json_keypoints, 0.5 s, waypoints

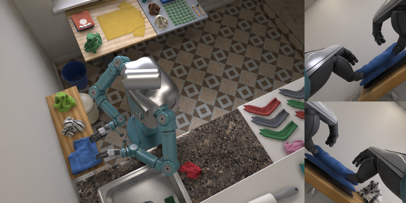R 494 28 1001, 91 -1 -42, 42 -3 91, 38, tips 15 20 124, 21 73 126, 4 73 125. L 519 147 1002, 84 -34 -42, -40 13 -91, 38, tips 15 -20 124, 21 -73 125, 4 -73 125. Base. Camera 444 542 2539, -26 -30 -92, -80 60 3
{"right": {"points": [385.4, 28.5, 1052.3, 481.8, 28.7, 975.2, 506.3, 26.8, 1027.6], "thumb": [15.3, 20.2, 124.3], "index": [20.7, 73.3, 125.7], "middle": [3.9, 72.8, 125.4]}, "left": {"points": [417.6, 187.5, 1052.3, 507.2, 151.1, 975.7, 530.4, 143.4, 1028.2], "thumb": [15.2, -20.3, 124.1], "index": [21.1, -73.3, 125.2], "middle": [4.1, -73.1, 125.0]}, "base": [0.0, 0.0, 0.000]}

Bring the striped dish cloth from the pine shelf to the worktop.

{"right": {"points": [362.6, 35.1, 1075.2, 451.6, 35.7, 989.8, 480.5, 33.2, 1039.0], "thumb": [15.0, 20.9, 125.0], "index": [20.9, 74.0, 125.3], "middle": [3.8, 73.6, 124.5]}, "left": {"points": [394.6, 190.9, 1075.4, 476.7, 156.8, 989.8, 504.5, 148.0, 1039.3], "thumb": [15.4, -20.3, 124.2], "index": [21.1, -73.7, 125.2], "middle": [4.1, -73.5, 125.0]}, "base": [-0.1, 0.1, 0.000]}
